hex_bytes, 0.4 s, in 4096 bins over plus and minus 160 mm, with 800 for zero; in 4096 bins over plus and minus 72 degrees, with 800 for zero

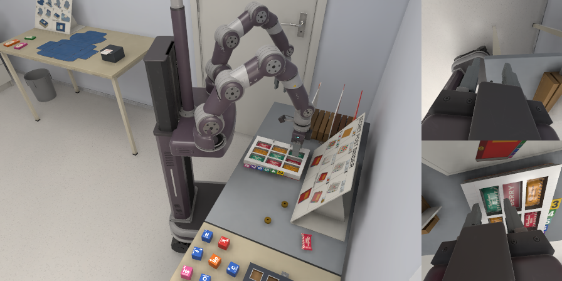R 337 960 1007, 0 100 -1, -44 0 -90, 46. L 341 934 1469, 0 100 -1, 77 0 -64, 46. Base. Camera 1016, -3 66 75, 100 5 0

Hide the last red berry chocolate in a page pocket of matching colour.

89AC0667D7FA7FB63E8287FE7FE7FF800800800828800800800
